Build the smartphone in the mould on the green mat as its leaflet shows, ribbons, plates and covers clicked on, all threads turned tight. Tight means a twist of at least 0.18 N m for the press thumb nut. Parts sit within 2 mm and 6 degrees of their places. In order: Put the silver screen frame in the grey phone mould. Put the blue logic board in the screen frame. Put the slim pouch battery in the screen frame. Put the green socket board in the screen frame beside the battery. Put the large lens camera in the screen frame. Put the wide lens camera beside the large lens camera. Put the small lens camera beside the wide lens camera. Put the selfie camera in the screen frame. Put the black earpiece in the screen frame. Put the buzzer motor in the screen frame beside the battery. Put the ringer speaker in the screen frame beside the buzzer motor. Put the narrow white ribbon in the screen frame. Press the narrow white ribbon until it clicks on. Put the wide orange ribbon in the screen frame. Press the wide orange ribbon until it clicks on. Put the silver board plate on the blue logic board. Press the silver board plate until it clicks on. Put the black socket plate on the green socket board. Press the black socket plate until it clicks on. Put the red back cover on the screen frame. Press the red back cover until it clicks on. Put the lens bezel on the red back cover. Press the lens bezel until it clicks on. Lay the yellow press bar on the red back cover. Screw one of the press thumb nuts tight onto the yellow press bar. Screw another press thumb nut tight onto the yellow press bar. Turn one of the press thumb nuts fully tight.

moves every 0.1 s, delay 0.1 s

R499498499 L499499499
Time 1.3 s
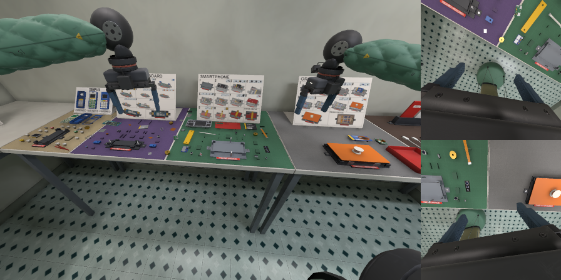C538 R603565382500600500598500517110e686535290 L441555363500600500598500517110e335518298

B502505503
B507517509
B513530516
B517539521
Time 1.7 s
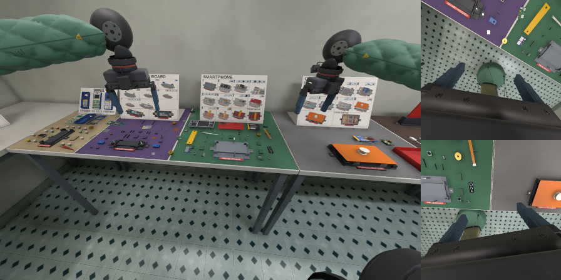C538 R601565382499600500598501517110e683535292 L439554363499600500598501518110e331519298

B517540522
B514534518
B508520511
hold
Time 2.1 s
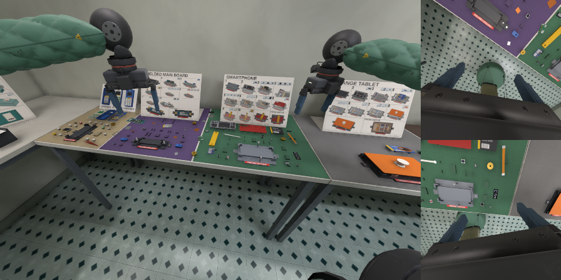C538 R604564381501600499598499517110e690536289 L442555363501600499598499517110e338518297

hold
R503500499
hold
hold
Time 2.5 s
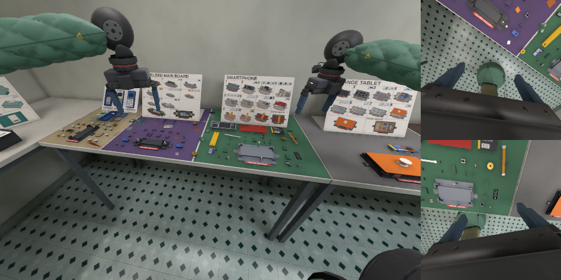C538 R603565382500600500598500517110e685535291 L441555363499600500598501517110e334518298

hold
hold
hold
hold
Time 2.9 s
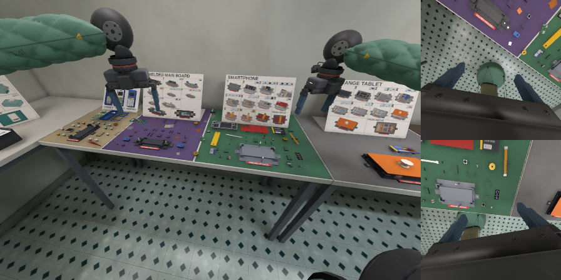C538 R603565381500600500598500517110e687536290 L441555363500600500598500518110e335518298

R498498499500500500474
R494497500 L495500499
R490497502 L492499500
R483496504500501500500 L489499500
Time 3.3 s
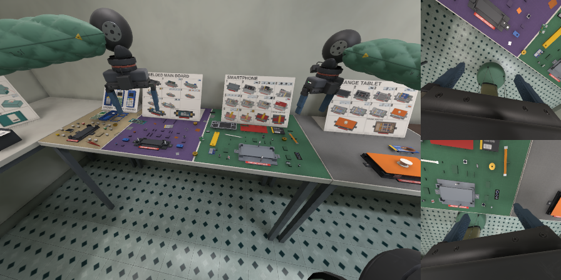C538 R601564382500600500598500517084e686534292 L440555363500600500598500518110e334519297

R475495507500502500500 L486499501
R465494511500502499500 L482499501
R458493514501502500500e476467534 L478498502
R455493514501503500500 L475499502
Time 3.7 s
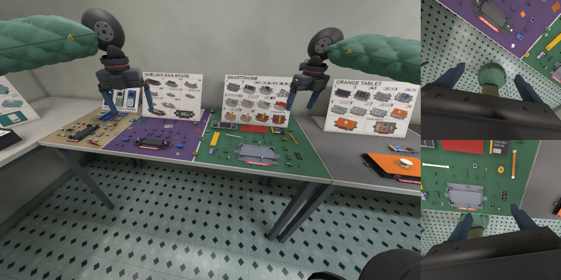C538 R587563387500600500599500514084e679524302 L432555365500600500598500518110e331521293

R457492513500503500500 L474499502
R463494511500502500500 L474499502e492505489
R471495510 L473499503
R481496505501501501500 L474498502
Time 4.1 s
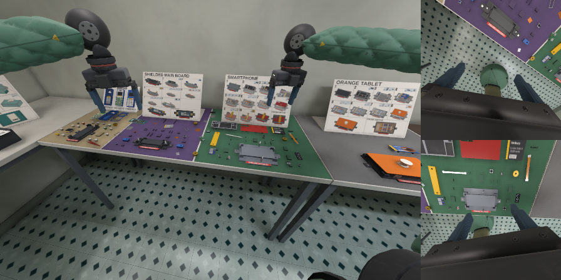C538 R573561392501600500599499511084e672516311 L423555366500600500598500518110e328523288

R489496502 L475498502
R495497500 L475498502
R498498500500500500500 L477499502
L480499502
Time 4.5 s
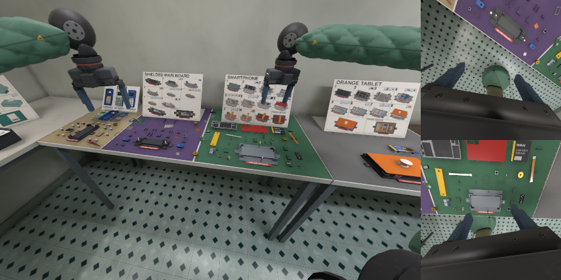C538 R569560394500600500599500510084e668513315 L411555367500600500598500517110e323526281

L484499502e497503496
L489499501e499500498
L493499500
L497498499
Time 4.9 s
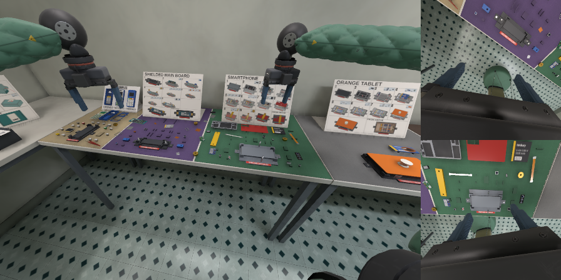C538 R569560394500600500599500510084e668513315 L406555368500600500598500518110e322526278

hold
L499499499
hold
hold
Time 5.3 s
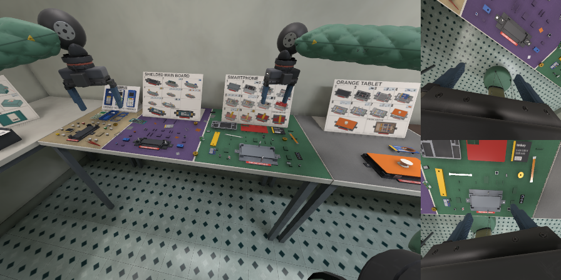C538 R569560394500600500599500510084e668513315 L406555368500600500598500518110e322526278

hold
R499498498 L500498498
R499497497e496496504 L499497497
Re496496504
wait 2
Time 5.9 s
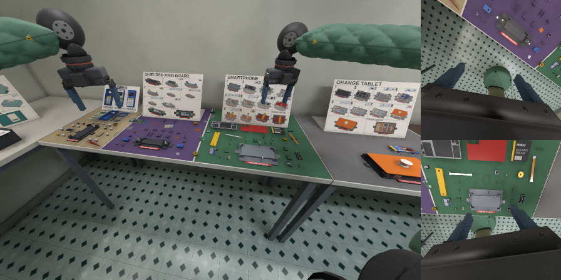C538 R569560393500600500599500510084e668512315 L405555368500600500598500518110e322526278

hold
R497501503500504500500
R493505507500509500500
R487513513500516500500
